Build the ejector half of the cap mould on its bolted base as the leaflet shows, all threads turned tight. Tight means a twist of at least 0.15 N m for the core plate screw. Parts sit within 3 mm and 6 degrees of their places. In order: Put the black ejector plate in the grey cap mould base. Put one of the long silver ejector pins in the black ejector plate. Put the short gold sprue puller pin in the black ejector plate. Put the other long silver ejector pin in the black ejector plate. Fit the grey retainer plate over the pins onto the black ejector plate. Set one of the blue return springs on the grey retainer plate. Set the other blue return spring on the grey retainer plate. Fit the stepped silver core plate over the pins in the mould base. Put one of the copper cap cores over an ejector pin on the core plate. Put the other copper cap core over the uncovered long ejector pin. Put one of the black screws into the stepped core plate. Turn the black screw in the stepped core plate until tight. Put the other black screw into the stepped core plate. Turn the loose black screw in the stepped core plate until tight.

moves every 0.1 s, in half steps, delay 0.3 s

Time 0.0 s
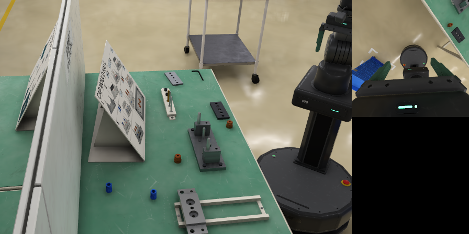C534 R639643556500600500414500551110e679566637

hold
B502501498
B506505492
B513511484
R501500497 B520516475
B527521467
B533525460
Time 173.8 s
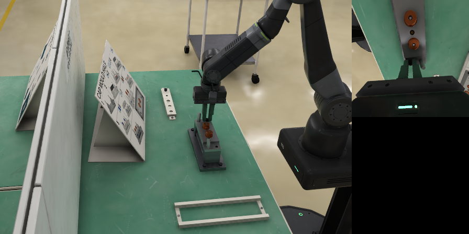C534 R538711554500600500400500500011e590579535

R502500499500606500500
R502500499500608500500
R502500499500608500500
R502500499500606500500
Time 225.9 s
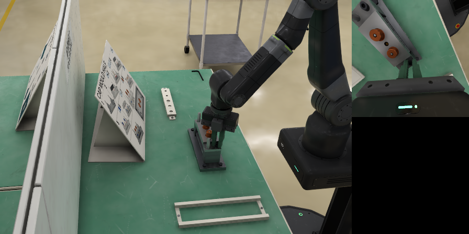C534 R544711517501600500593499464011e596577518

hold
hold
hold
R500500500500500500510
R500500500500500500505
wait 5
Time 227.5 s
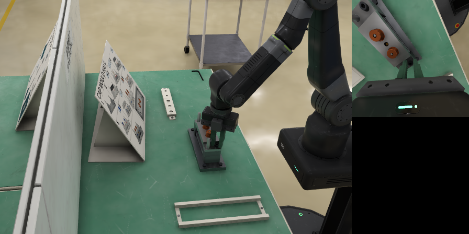C534 R544711517501600500593499464016e597576518

R503500501500386500500
R503500501500386500500
R502498499500386500500
R500498500500388500500
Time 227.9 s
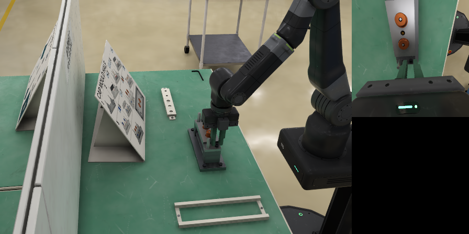C534 R543710517500600500595500530016e598576518

R501498502500388500500
R503500501500386500500
R503500501500386500500
R502500499500386500500
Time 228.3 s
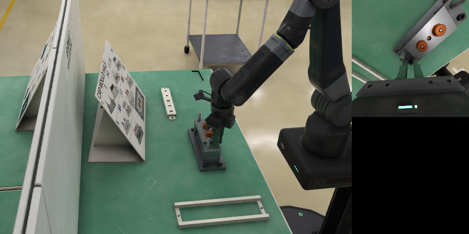C534 R543710517500600500542500591016e598576518

R500498500500386500500
R500498500500386500500
R501500502500388500500
R503500501500388500500
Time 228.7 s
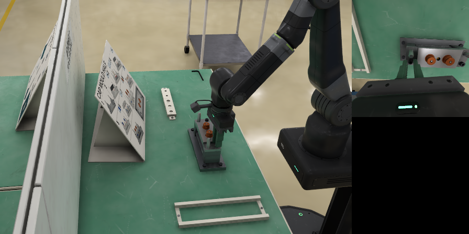C534 R544710517500600500460500592016e598576518

R503498501500386500500
R503498501500386500500
R500500500500386500500
R500500500500386500500
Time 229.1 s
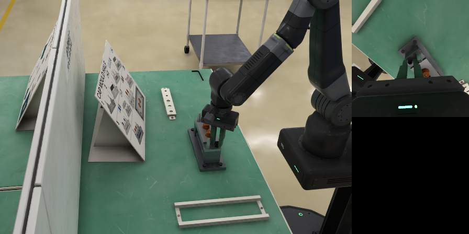C534 R543710517500600500405500532016e598576518

R502504499500416500500
R503510501501462502500
R503512501501490502500
hold
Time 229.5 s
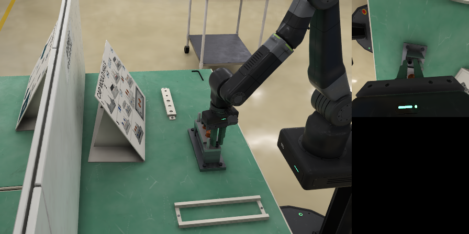C534 R543710517501600500413501451016e597576518

R501502502500500500485
hold
hold
hold
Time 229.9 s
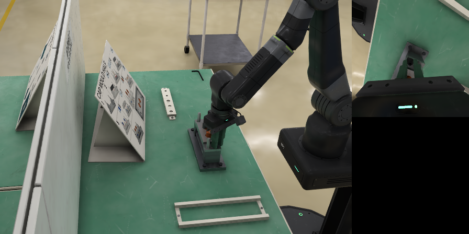C534 R544712517500600501423500436016e596577518

hold
hold
R498500501500502500500
R498500501498528501500
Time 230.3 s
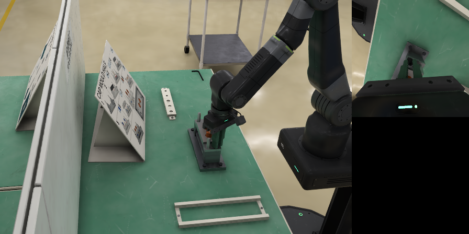C534 R544711517500600501423500436011e597577518

R498500501498570501500
R498500501500598500500
R498500501500606500500
R498500501500608500500
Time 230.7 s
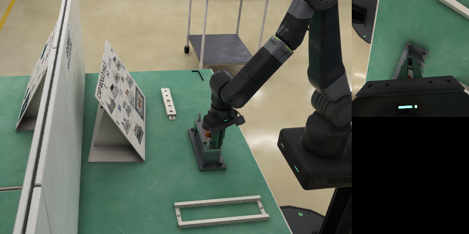C534 R544711517500600500418500442011e596577518

R500500500500608500500
R500500500500608500500
R501500502500608500500
R501500502500608500500
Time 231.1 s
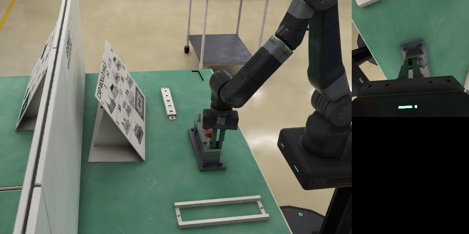C534 R544711517500600500401500512011e596577518

R501500502500606500500
R500500500500606500500
R502500499500606500500
R502500499500606500500
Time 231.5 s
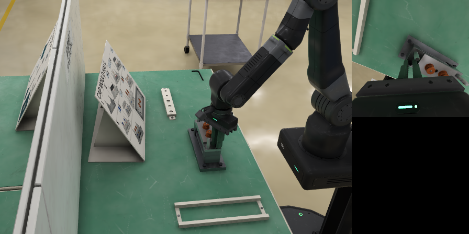C534 R544712517500600500439500580011e596577518

R502500499500606500500
R502500499500606500500
R502500499500608500500
R502500499500598500500
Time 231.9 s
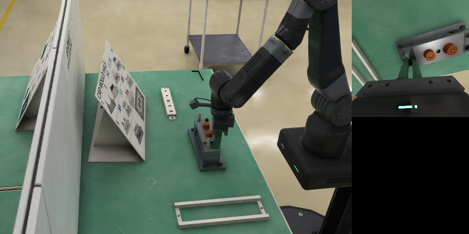C534 R544712517500600500513500599011e596577518

R501500497500584500500
R501500497500574500500
R501500497500572500500
R501500497498572501500
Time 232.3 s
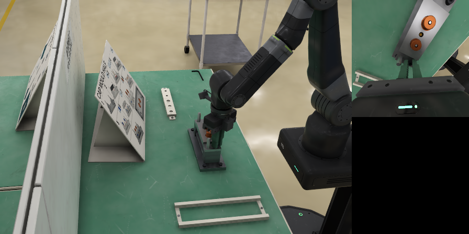C534 R544712517500600500578500563011e596577518

R499500498498572501500
R499500498500572500500
R500502500500572500500
R500502500501554502500
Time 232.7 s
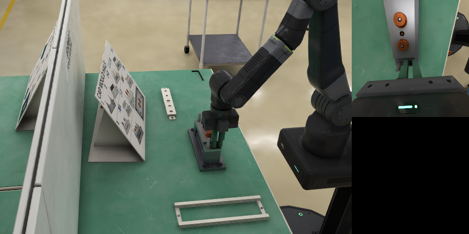C534 R544712517500600500599500514011e596577518

R501502502501526502500
hold
R501500502
hold
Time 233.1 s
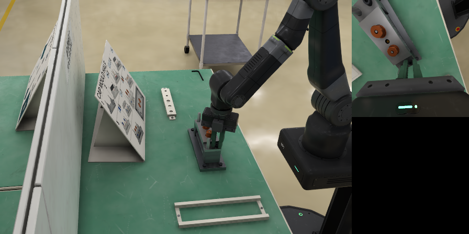C534 R544712517500600500595500468012e596577518

hold
hold
hold
R501500502500500500500
hold
hold
hold
R501500502500500500510
R501500502500500500503
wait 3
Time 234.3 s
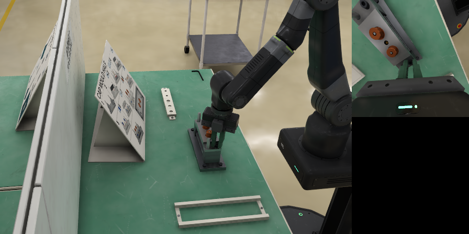C534 R544712517499600501594501465012e596577518

hold
hold
hold
R499484503498502496500
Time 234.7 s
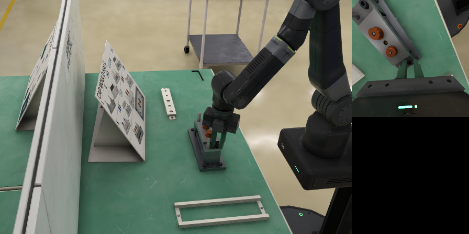C534 R544712517498600501594502465014e597576518

R499466503
R502432504
R505392502498502501540
R521390504497502499540
R530410504499500498540
